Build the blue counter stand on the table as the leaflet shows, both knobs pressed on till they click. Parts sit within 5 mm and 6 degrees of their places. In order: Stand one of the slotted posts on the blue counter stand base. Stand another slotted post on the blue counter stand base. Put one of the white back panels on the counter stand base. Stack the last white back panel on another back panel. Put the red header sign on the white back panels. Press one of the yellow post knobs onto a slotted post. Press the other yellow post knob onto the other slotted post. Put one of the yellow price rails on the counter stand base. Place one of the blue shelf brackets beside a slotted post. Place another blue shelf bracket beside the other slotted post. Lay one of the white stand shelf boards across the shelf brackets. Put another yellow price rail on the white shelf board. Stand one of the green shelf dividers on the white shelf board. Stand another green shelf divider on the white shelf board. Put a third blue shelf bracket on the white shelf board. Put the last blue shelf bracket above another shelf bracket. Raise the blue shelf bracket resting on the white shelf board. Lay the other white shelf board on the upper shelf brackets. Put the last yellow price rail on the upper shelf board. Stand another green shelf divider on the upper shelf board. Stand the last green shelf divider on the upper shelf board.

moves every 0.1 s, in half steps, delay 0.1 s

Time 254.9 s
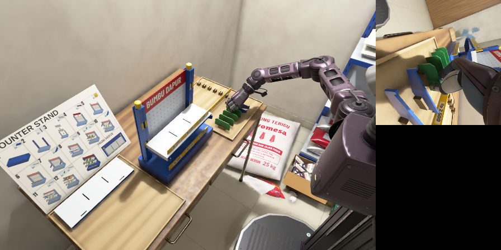C546 R557706480456587519451495413000t513531605i518543606m503543604r489541603l477540592e638638465

R501484498
R499474497i499493497m500498499
R500462496
R496448485
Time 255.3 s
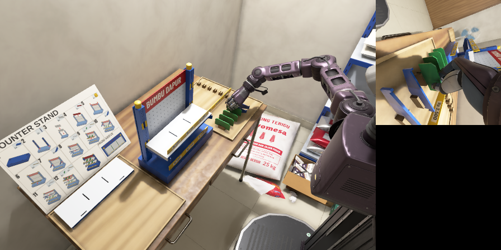C546 R557703480456587520451495413000t513532604i517544606m503543605r489541603l477540592e639637465

R493436473501498498500
R486424458503498499500
R478418446504500500500
R468416440505500502500
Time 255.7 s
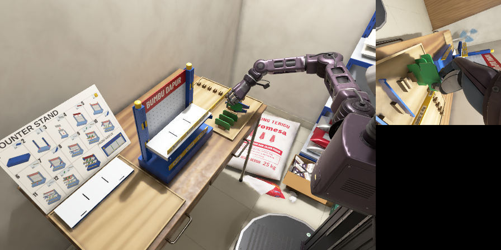C546 R555689474456587520452496413000t513532604i518544606m503543605r490540603l477540592e643634465

R457420439505500502500
R448426439508500501500e471474502
R441430441508498501500e456470504
R433434444510498502500e444464503
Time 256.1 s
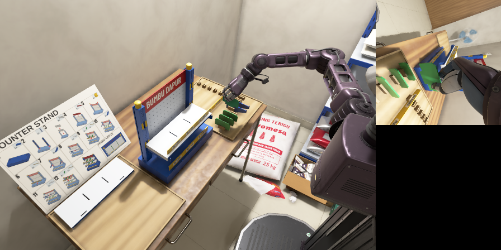C546 R546673462455586525452500413000t513532604i518544606m503543605r490540603l477540592e641629465

R427440447510498502500
R420446449512500503500
R417452451512500503500
R411462453514500504500
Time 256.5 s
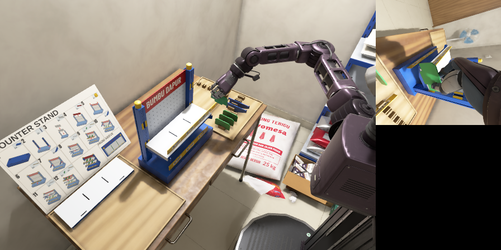C546 R531661452453583531452506412000t513532604i518544606m503543605r490540603l477540592e628622465

R409470454514498504500e409464479
R406480451515498505500e406466471
R407492449515498505500e408472465
R419510446513500506500
